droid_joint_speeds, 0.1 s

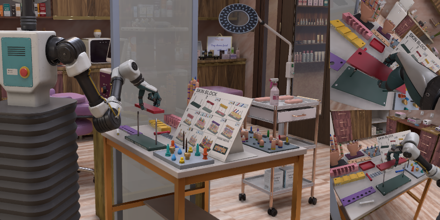R joints 12 20 122 -7 -105 42, 426 -374 181, 2 -2 -100, 71 -71 2, 51, tips 15 15 124, 23 80 125, 6 81 125, -10 42 56, -22 42 50. Torso joints 384. Base. Camera -1642 -1113 588, 94 30 -19, 30 -95 0

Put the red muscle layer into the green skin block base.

[-0.38, 0.16, 0.30, 0.18, 0.10, 0.16, 0.62, 0.000, 0.000, 0.000, 0.000, 0.000, 0.000, 0.000, 0.000, 0.000, 0.000, 0.000, 0.000, 0.000, 0.000, 0.000, 0.000, 0.000, 0.000, 0.00]
